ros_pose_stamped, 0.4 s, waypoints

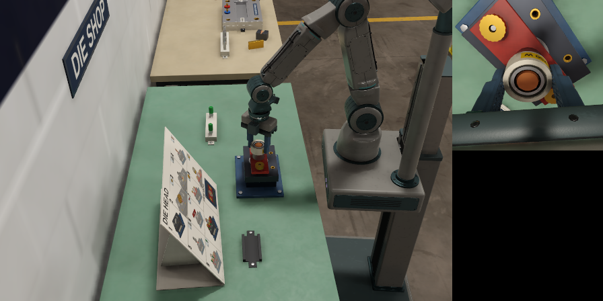R 406 90 137, 0 0 -100, -88 48 0, 51. Base. Camera 365 1414 1155, 9 -78 -62, -100 -9 -3
pose: {position: {x: 0.4060, y: 0.0901, z: 0.1370}, orientation: {x: -0.510, y: 0.860, z: 0.000, w: 0.002}}
gripper: {position: 0.0514}
base: {forward: 0.0000, left: 0.0000, turn_left: 0.000}

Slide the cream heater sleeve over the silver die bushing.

pose: {position: {x: 0.4060, y: 0.0901, z: 0.1110}, orientation: {x: -0.509, y: 0.861, z: 0.000, w: 0.002}}
gripper: {position: 0.0415}
base: {forward: 0.0001, left: 0.0000, turn_left: 0.000}
